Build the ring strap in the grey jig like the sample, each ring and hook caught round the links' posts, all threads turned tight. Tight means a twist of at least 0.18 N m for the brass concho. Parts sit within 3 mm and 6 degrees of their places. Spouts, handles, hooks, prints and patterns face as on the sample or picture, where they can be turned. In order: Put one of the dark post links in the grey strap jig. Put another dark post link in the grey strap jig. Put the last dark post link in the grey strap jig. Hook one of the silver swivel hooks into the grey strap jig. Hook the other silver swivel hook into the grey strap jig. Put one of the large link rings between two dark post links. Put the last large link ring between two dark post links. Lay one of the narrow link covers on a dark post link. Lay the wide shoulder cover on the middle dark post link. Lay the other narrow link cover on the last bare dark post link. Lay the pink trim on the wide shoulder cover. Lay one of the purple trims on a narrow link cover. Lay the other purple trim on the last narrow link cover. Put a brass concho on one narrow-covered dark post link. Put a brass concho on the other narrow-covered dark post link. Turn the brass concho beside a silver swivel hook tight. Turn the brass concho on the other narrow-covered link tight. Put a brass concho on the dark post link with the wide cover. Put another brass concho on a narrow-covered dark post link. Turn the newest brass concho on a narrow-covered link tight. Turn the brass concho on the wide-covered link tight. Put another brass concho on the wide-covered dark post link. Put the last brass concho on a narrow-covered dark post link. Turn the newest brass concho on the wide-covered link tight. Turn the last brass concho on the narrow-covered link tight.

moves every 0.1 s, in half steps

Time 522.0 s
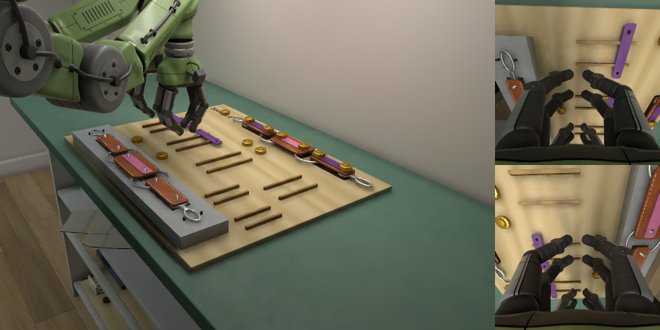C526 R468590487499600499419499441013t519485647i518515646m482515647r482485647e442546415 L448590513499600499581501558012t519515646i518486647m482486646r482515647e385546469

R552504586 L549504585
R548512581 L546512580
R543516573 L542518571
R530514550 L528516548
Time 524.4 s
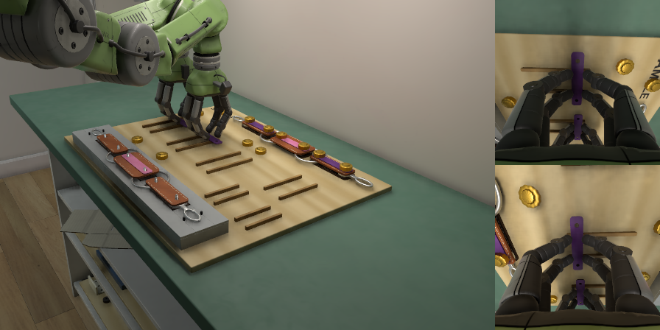C526 R479602505500600500419500441013t519485647i518515646m482515647r482485647e450541433 L459601531500600500581500558013t519515646i518485647m482486646r482515647e399547483

L498500497
hold
hold
Rt500501500i500498500m500497500r500503500 Lt500498500i500503499m500502500r500496499
Ri500496500m500495500r500505500 Lt500496500i500506500m500504500r500494500
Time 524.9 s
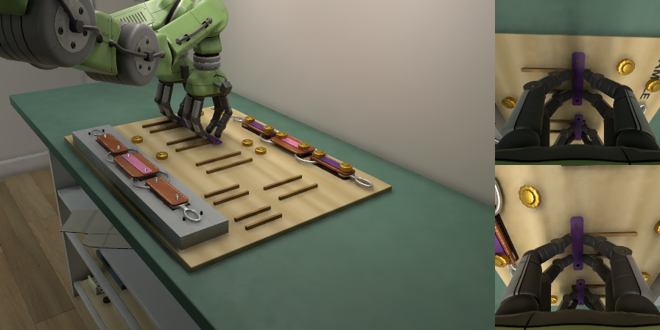C526 R479602505500600500419500442012t519485647i518514646m482514647r482486647e450541433 L459601531500600500581500558011t519514646i518487646m482486646r482514647e399547483

Ri500496500 Lt500496500m500504500
Ri500496500m500495500r500505500 L501498497t500496500i500505500m500505500r500495500
Ri500495500m500494500r500505500 Lt500496500i500506500m500499500r500494500
Ri500495500r500503500 Lt500496500i500501499m500500499r500498499
